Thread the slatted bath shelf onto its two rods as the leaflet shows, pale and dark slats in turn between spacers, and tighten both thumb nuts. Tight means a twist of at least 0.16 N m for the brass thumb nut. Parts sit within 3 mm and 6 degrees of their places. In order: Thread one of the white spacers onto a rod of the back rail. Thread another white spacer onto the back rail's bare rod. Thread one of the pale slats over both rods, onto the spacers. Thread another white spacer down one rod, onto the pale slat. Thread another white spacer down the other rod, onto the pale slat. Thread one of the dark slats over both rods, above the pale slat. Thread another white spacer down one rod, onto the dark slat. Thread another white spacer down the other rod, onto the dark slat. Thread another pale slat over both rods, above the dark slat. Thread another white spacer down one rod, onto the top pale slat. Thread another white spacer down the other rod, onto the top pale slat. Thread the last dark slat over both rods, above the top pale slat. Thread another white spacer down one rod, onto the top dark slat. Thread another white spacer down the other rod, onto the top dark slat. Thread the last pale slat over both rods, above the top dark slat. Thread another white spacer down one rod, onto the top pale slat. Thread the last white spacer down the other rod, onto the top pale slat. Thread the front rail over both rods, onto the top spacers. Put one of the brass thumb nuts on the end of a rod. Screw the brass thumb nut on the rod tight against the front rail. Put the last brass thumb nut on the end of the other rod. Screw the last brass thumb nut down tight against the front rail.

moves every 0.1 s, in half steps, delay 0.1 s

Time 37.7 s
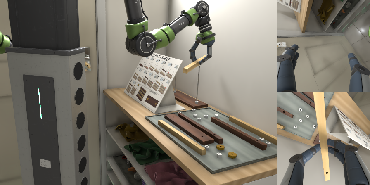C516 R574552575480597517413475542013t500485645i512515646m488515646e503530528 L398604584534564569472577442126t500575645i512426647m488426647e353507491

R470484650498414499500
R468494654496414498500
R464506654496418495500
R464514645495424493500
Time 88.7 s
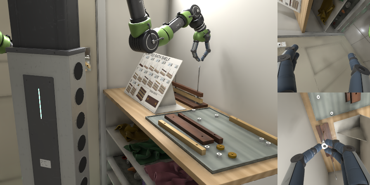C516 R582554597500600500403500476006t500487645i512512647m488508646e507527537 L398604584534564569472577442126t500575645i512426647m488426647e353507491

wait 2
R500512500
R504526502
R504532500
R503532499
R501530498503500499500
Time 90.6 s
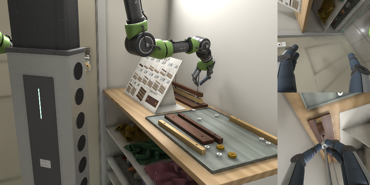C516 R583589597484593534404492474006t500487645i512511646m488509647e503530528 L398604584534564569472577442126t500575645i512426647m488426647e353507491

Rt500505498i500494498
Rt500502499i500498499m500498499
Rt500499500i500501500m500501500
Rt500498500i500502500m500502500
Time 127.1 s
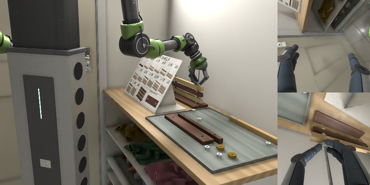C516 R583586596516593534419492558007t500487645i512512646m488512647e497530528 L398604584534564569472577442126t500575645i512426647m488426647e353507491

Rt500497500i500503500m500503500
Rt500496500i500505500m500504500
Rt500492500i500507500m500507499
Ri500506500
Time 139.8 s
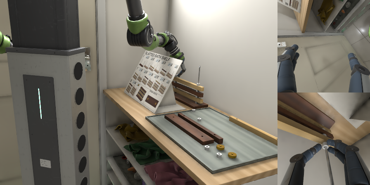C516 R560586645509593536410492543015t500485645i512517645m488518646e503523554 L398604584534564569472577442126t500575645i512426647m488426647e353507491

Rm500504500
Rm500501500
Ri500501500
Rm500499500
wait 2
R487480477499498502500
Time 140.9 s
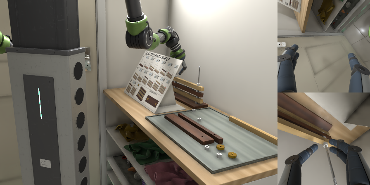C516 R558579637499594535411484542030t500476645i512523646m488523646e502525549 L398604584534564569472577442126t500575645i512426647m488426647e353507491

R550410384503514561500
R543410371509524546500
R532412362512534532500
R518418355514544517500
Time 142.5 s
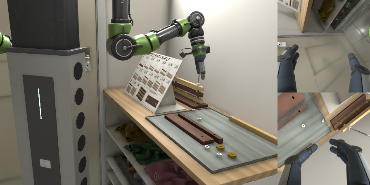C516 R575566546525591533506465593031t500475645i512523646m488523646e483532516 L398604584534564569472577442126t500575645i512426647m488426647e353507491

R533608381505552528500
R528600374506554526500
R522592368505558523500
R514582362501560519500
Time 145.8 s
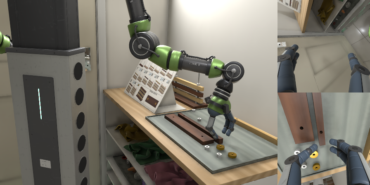C516 R581609481519598508589479540031t500475645i512523646m488523646e507529510 L398604584534564569472577442126t500575645i512426647m488426647e353507491

R515512510500494500500
R527504517500488500500
R535500524500484500500
R542498528500480500500
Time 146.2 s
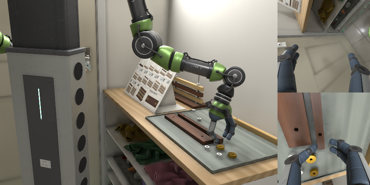C516 R584613482519598509588479542031t500475645i512523646m488523646e510528510 L398604584534564569472577442126t500575645i512426647m488426647e353507491

R542498532500478500500
R540498531500476500500
R536498531500478500500
R529498523500482500500
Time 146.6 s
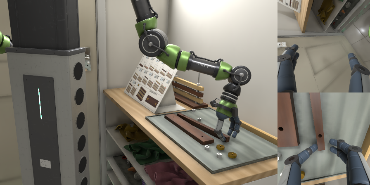C516 R591613487517598511582479553031t500475645i512523646m488523646e516526510 L398604584534564569472577442126t500575645i512426647m488426647e353507491

R518494517500488500500
R503472511
R488450514
R463446539
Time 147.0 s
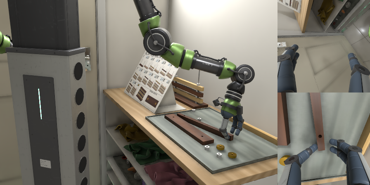C516 R595611491516598513578480560031t500475645i512523646m488523646e519525511 L398604584534564569472577442126t500575645i512426647m488426647e353507491

R437456570
R420474596
R415488602
R425496591
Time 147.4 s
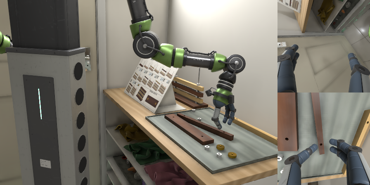C516 R587604500516598512577480560031t500475645i512523646m488523646e507529515 L398604584534564569472577442126t500575645i512426647m488426647e353507491

R438498571
R457498549
R471500532
hold
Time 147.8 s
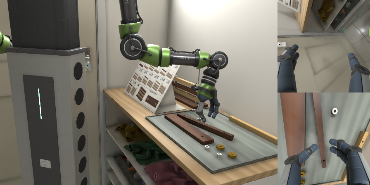C516 R576603513516598512577480560031t500475645i512523646m488523646e495531517 L398604584534564569472577442126t500575645i512426647m488426647e353507491

R493500508
hold
hold
hold
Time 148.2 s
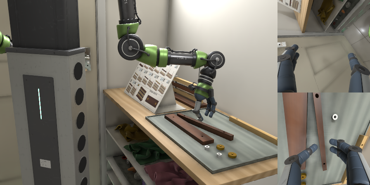C516 R574603515516598513577480560031t500475645i512523646m488523646e493531518 L398604584534564569472577442126t500575645i512426647m488426647e353507491

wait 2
R501520498
R503540499500502500500
R503550499
R503546499t500504500i500496500m500496500
R500532500
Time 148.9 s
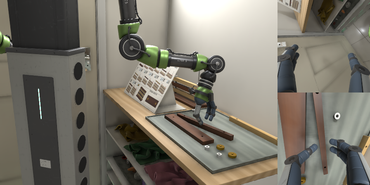C516 R574608515516598513578480559031t500475645i512523646m488523646e495531518 L398604584534564569472577442126t500575645i512426647m488426647e353507491

R497518501t500504500i500496500m500496500
Rt500504500i500496500m500496500
Rt500504500i500496500m500496500
Rt500504500i500496500m500496500
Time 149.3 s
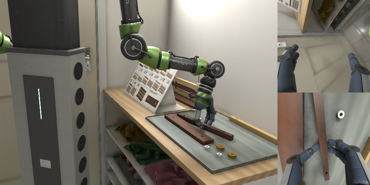C516 R574613515516598513578480559022t500480645i512519646m488519646e496531518 L398604584534564569472577442126t500575645i512426647m488426647e353507491

Rt500504500i500496500m500496500
Rt500499500i500496500m500496500
R500494500t500503499i500498499m500498499
R500468504501496498500t500511496i500493497m500493497
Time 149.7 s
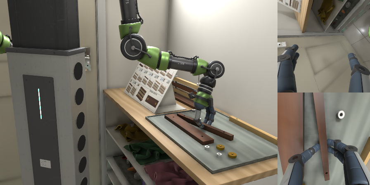C516 R574613515516598513578480559016t500482646i512515647m488515647e496531518 L398604584534564569472577442126t500575645i512426647m488426647e353507491

R500440516501488498500t500518492i500489495m500489495
R501422544502464496500t500519492i500487495m500487495
R504418573501442494500t500518492i500486495m500486495
R504422593503426495500
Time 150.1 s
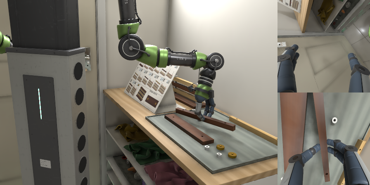C516 R575603519516598515570478568013t500485644i512514646m488514646e493531518 L398604584534564569472577442126t500575645i512426647m488426647e353507491

R503426599503418495500
R501430598505416496500t500517493
R500430596505416496500
R498428590504416497500
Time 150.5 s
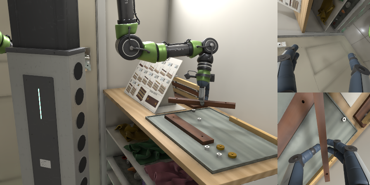C516 R575591536510597523531475592012t500485644i512514646m488514646e491532519 L398604584534564569472577442126t500575645i512426647m488426647e353507491

R496424587504416497500
R493418583501418498500
R491412579499418497500
R490404577496416498500
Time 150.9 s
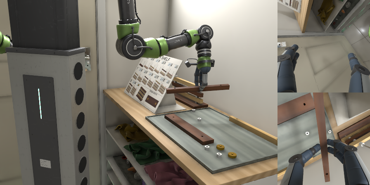C516 R574578551499597526483474595012t500485644i512514646m488514646e493531520 L398604584534564569472577442126t500575645i512426647m488426647e353507491

R491398575496416498500
R494396579496416500500
R496398587496416500500
R498412599497416501500
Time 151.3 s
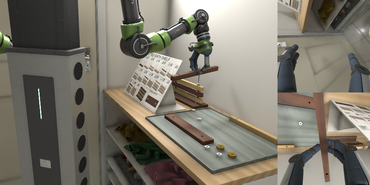C516 R573561564488597520440477576012t500485644i512514646m488514646e498531524 L398604584534564569472577442126t500575645i512426647m488426647e353507491

R499430611497416501500
R496450621499418502500
R492466628499418502500
R486480629499418502500
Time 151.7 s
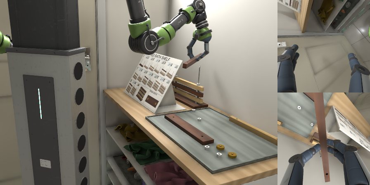C516 R572550583480597510411478539012t500485644i512514646m488514646e506528533 L398604584534564569472577442126t500575645i512426647m488426647e353507491

R481494631500416500500
R475508630501416498500
R471518628501420498500
R470524609501430498500
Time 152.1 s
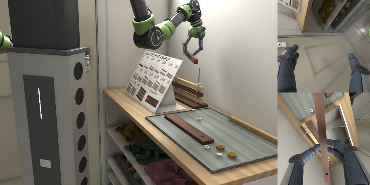C516 R569549605477597498403477492012t500485644i512514646m488514646e511524544 L398604584534564569472577442126t500575645i512426647m488426647e353507491

R473524588504444497500
R477520558504462497500
R485512535504476497500
R489508519503486499500
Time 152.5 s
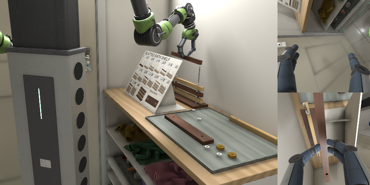C516 R565553619480598491410478462012t500485644i512514646m488514646e511522551 L398604584534564569472577442126t500575645i512426647m488426647e353507491

R493504512503490499500
R494504506
hold
Rt500516493i500485494m500486494
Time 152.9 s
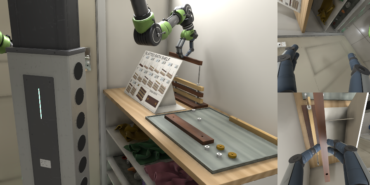C516 R564554622481598491412479457012t500485644i512514646m488514646e511521552 L398604584534564569472577442126t500575645i512426647m488426647e353507491

R498498499
hold
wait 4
R498496495
hold
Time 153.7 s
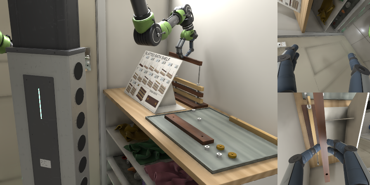C516 R564554622481598491412479457012t500485644i512514646m488514646e511521552 L398604584534564569472577442126t500575645i512426647m488426647e353507491

hold
R499498497
hold
hold
R510500503499500493500
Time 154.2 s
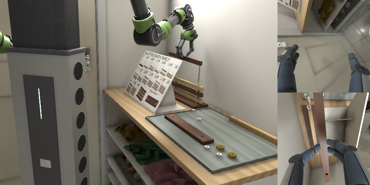C516 R564554622481598491412479457012t500485644i512514646m488514646e511522552 L398604584534564569472577442126t500575645i512426647m488426647e353507491

R520504509500500488500
R527508513501500485500
R526512512501500485500
R517516507
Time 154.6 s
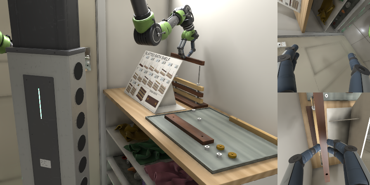C516 R568555623487599491411485457012t500485644i512514646m488514646e511521553 L398604584534564569472577442126t500575645i512426647m488426647e353507491

R507518504501500494500
R502520501
R499522497
R499520497
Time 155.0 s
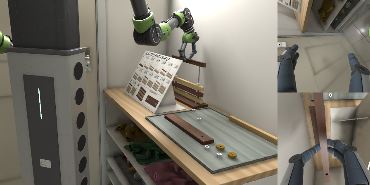C516 R570559624491599492411488457012t500485644i512514646m488514646e511521553 L398604584534564569472577442126t500575645i512426647m488426647e353507491

R499518497
R498512499
hold
hold
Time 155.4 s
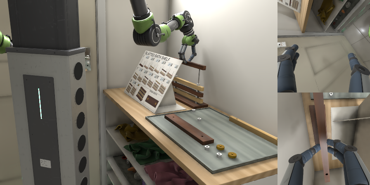C516 R570562624491599492411488457012t500485644i512514646m488514646e510522552 L398604584534564569472577442126t500575645i512426647m488426647e353507491

hold
R499514497
R499532497
R499556497
R498574499501500498500
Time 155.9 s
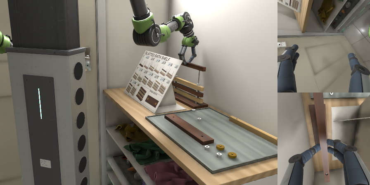C516 R570565624491599492411488457012t500485644i512514646m488514646e510522552 L398604584534564569472577442126t500575645i512426647m488426647e353507491

R496580498
R496574498t500515494i500485493
R497556496
R499536497
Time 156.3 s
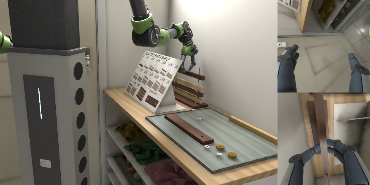C516 R570577624491599492410489457012t500485644i512514646m488514646e509523551 L398604584534564569472577442126t500575645i512426647m488426647e353507491

R499518497
Rt500512496i500489496m500489496
Rt500504499i500496499m500496499
Rt500499500i500501500m500501500
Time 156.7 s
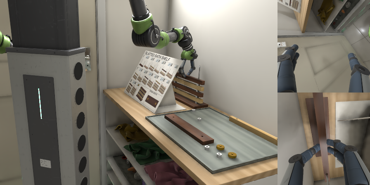C516 R570582624492599492410489457012t500484645i512514646m488514646e509523550 L398604584534564569472577442126t500575645i512426647m488426647e353507491

R498500499t500498500i500502500m500502500
Rt500497500i500503500m500503500
Rt500496500i500504500m500504500
Rt500494500i500506500m500506500
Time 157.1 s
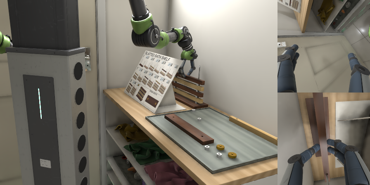C516 R570582624492599492410489457018t500482645i512516646m488516646e509523550 L398604584534564569472577442126t500575645i512426647m488426647e353507491

Ri500506500m500506500
hold
hold
hold
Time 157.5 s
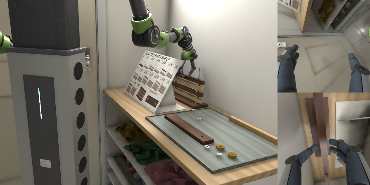C516 R570582624492599492410489457029t500476645i512523646m488523646e509523550 L398604584534564569472577442126t500575645i512426647m488426647e353507491

hold
R499466490500502500500
R496432477500504500500t500503500i500496500m500496500
R494404444501510498500t500502500i500498500m500498500
R491394408501516498500t500508497i500494498m500494498
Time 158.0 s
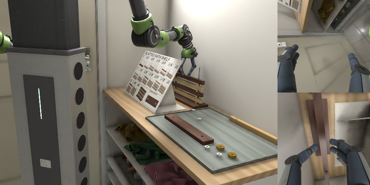C516 R570578623492599492410489458029t500476645i512523646m488523646e509523549 L398604584534564569472577442126t500575645i512426647m488426647e353507491

R496400377501522498500t500501500i500499500m500499500
R504412359501526498500t500507498i500494499m500494499
R521442350501528498500t500499502i500500501m500500501
R536476346501528498500t500503499i500497499m500497499
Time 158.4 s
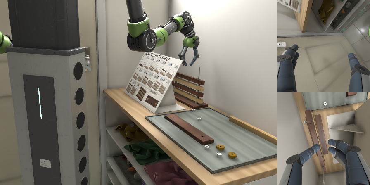C516 R569561606493600495406491468021t500481644i512519646m488519646e504527539 L398604584534564569472577442126t500575645i512426647m488426647e353507491

R546522354501526498500t500497502i500502501m500502501
R545560363501524498500t500498501
R531590369501524498500
R514602371500524496500
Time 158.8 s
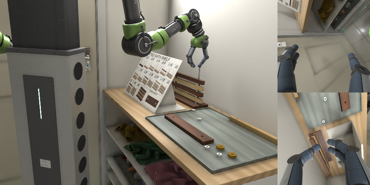C516 R576562581493600498402493483020t500481645i512518646m488518646e499530528 L398604584534564569472577442126t500575645i512426647m488426647e353507491

R497608373499524493500
R484610375500524491500
R479614379500522491500
R478616386500520491500
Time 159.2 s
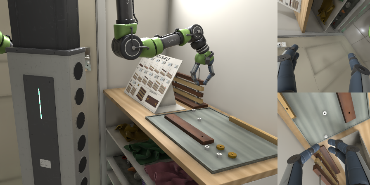C516 R578580560495600499400495497022t500480645i512519647m488519647e487532518 L398604584534564569472577442126t500575645i512426647m488426647e353507491

R482606404499516493500
R488592423500514496500
R494566449500510496500
R495544468499506497500
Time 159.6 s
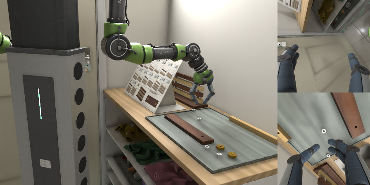C516 R575598542499600500400499507022t500480645i512519647m488519647e478531514 L398604584534564569472577442126t500575645i512426647m488426647e353507491

R499526481
R498516487498502499500
R499510493
hold
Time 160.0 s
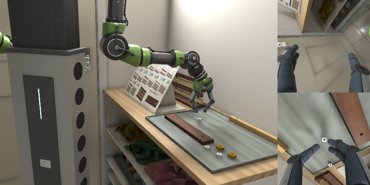C516 R574604538500600500401500510022t500480645i512519647m488519647e476531514 L398604584534564569472577442126t500575645i512426647m488426647e353507491

hold
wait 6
R501500503
hold
hold
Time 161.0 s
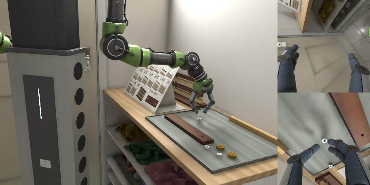C516 R574605537500600499401500510022t500480645i512519647m488519647e476531514 L398604584534564569472577442126t500575645i512426647m488426647e353507491

hold
R500520500
R500540500
R500552500
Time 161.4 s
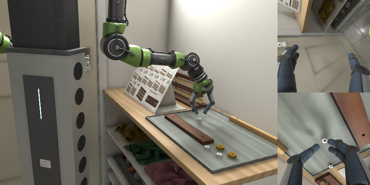C516 R574607538500600499401500510022t500480645i512519647m488519647e477531515 L398604584534564569472577442126t500575645i512426647m488426647e353507491

R500548500501500498500t500504500i500496500m500496500
R497532501t500505500i500495500m500495500
R497516501t500505500i500495500m500495500
Rt500505500i500495500m500495500
